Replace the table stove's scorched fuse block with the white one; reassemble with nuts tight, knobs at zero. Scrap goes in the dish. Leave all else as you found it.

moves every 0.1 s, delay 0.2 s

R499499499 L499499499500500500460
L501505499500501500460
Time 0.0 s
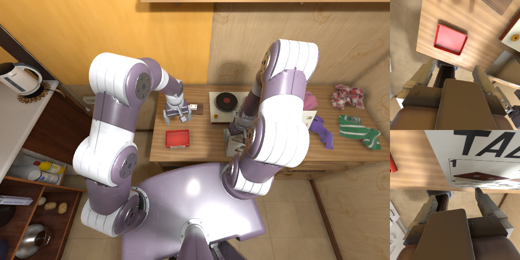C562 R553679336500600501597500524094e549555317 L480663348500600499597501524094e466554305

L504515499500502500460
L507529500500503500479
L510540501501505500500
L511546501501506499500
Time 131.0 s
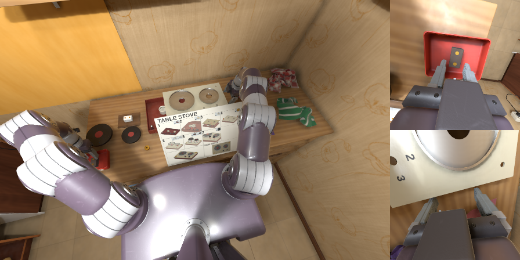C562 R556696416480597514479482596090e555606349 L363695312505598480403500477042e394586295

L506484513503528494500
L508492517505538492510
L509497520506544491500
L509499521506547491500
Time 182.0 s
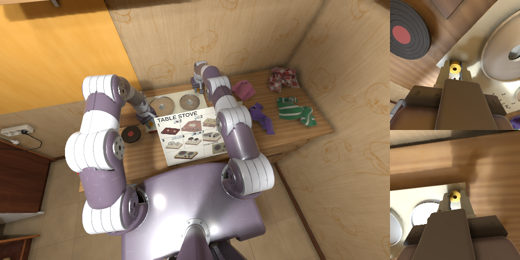C562 R506690428495597526599502511026e523608350 L437693360501600499581500558027e441579320

R500499499497552515510 L500499501501557500500
R501499499498532510500 L500499501501557500500
R501499499500508504500 L500499501501558500500
R500499499502479496500 L501499501501558500500
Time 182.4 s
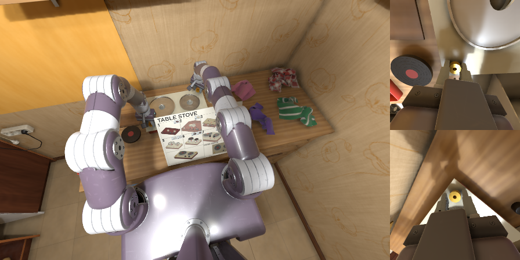C562 R506690428495597525582518446037e523609351 L437693360500600499598499479027e441579320

R500499499503457490500 L501499501501557500500
R500499499503446487500 L501499501501558500500
R501499499503445486500 L501499500501558500500
R501499499504445486500 L502499500501558499500
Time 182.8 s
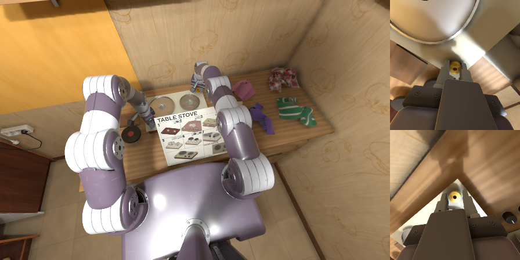C562 R506690428494597525599508493037e523608351 L436693360500600499550499413027e441579320

R500499498504444486500 L502499500501557499500
R500499498504444486500 L502499500501557500500
R501499498503448486500 L502499500501558500500
R501499499502468491500 L502499499501558500500
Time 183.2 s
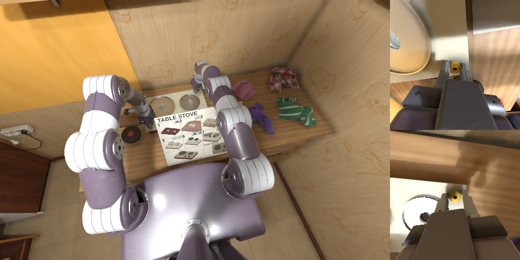C562 R506690428494597525573487567037e523608350 L437693360500600499469499405027e441579320

R501499499501491498479 L501499499501554500510
R501499498499520506500 L501499499501533500509
R501498498498543511500 L501499499501508499500
R501498499497554513500 L501499499500478499500
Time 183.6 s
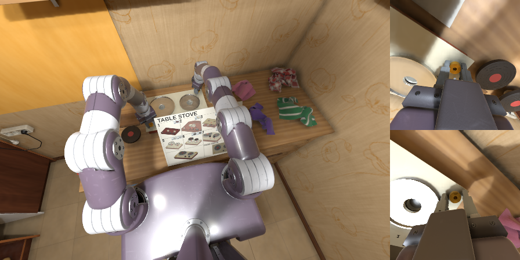C562 R506690428493597525560484578027e523608350 L436693360500600499415500448036e441579319

R501499499496557514500 L500500499500455500500
R501499499496557515500 L500500499500444500500
R501499499497556515500 L501499499500442500500
R500499499497556515500 L501498499500442500500
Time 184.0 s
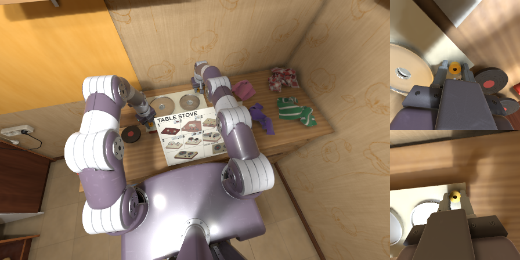C562 R506690428495597525599502511026e523608350 L437693360500600500452500412036e441579320

R501499499497552515500 L501499499500446500500
R501499499499533510500 L501499499500466500500
R501500499500513505500 L500499499500487500500
L500499499
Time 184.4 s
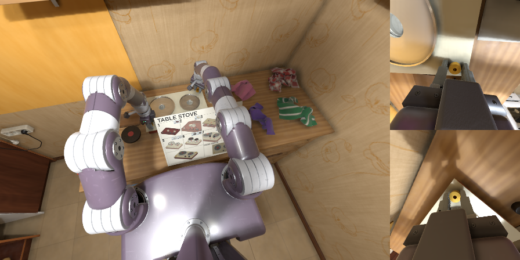C562 R506690428495597525582518446027e523609350 L437693360500600500521500402036e441579319

hold
R501499498500500500500
hold
hold
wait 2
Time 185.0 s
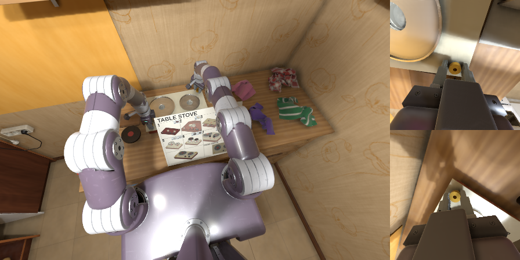C562 R506690428495597525581519444027e523609350 L437693360500600500522500403036e441579319

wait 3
R501499498500500500510 L500499499500496500500
R501499498501499500509 L500499499500477499500
R500499499502494500500 L501499499500456499500
R500499499502476495500 L500499499500445500500
R500499499503457489500 L500499499500443500500
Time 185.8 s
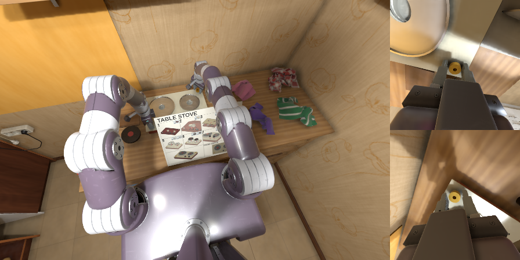C562 R506690428494597525582519446036e523608350 L437693360501600500552500415036e440579319

R500499499504446486500 L500499499500442499500
R500499498504445486500 L500499499500443499500
R500499498503445486500 L500499499499443499500
R500499498503444485500 L500499499499442500500
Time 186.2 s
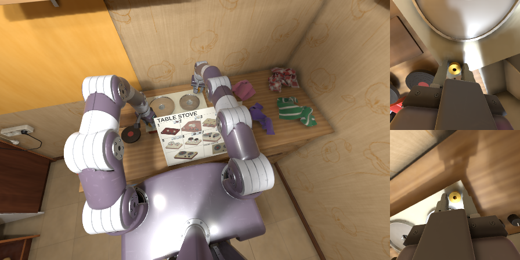C562 R506690428494596526599503513036e523608350 L437693360501600500598499481036e440579319

R500499498504445486500 L500500499500442500500
R500498498504449487500 L500499499500443500500
R501498498502467491500 L500499499500443499500
R500499498501491497480 L500499499500442499500
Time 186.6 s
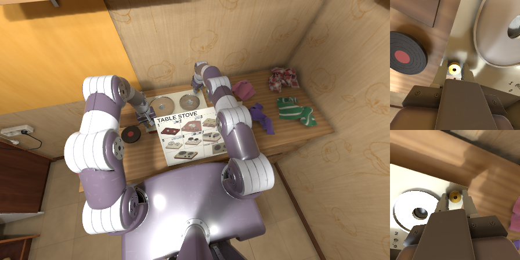C562 R506690428494596526560483578036e523608350 L437693360500600500580500560036e441579319

R500499499499521505500 L500499499500443500500
R500499499497543511500 L500499499500443500500
R500499499497554514500 L501499500500443500500
R500500499497556515500 L500499499500443499500
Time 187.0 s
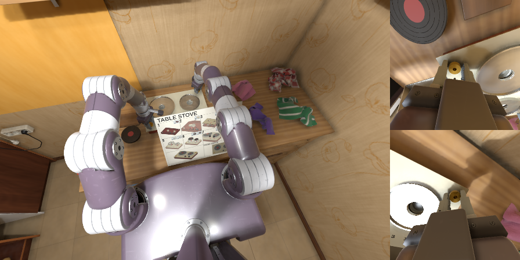C562 R506690428494597525575487565027e523608350 L437693360500600500509500600036e441579320

R501500499497556515500 L500499499500442500500
R500500499496556515500 L500499499500442500500
R500499499497556515500 L501499500500443500500
R500499499498552515510 L501499499500447500500
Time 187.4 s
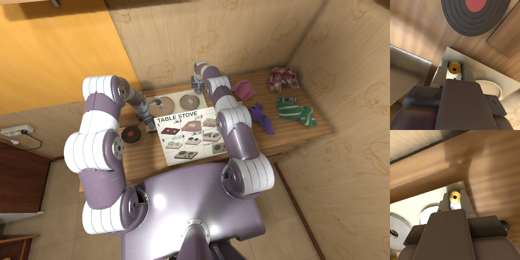C562 R506690428496597525599507491027e523609350 L437693360501600500432501573036e441579319

R500499499499533511500 L501499499500465500500
R501499499500507504500 L500499499500491500480
R500499499501478496500 L500499499500521500500
R500499498503457490500 L500500499501544500500
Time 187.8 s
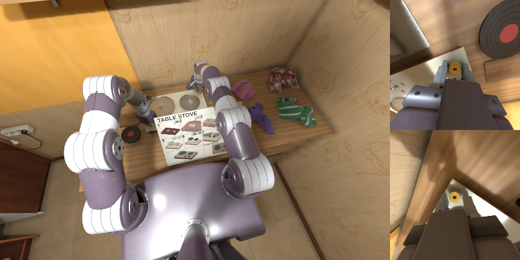C562 R506690428495597525582519447037e523608350 L437693360501600499405501532030e440579319

R500499498504447487500 L500500499501556500500
R500498499504445486500 L500500499501558500500
R500499498503445486500 L500500499500558501500
R500499498503445486500 L499500499501558501500
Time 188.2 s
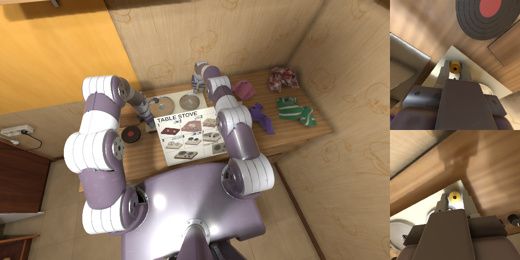C562 R506690428494596526599503513037e523608351 L437693360501600500450501587027e440579319

R500499499504445486500 L499500500501557500500
R500499499504448486500 L499500500501557500500
R500498499503467491500 L499500500501558500500
R500498499501491498479 L499500500501558500500
